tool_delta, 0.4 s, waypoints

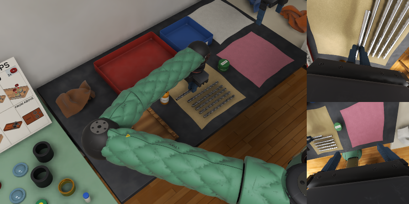R 455 804 1008, 0 100 0, 78 0 62, 110. L 164 1041 832, 0 100 0, 62 0 -78, 11. Base. Camera 1091, 0 81 59, 100 0 0

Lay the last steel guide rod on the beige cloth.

R500500500500500500500 L549497525500500499489 B500500500
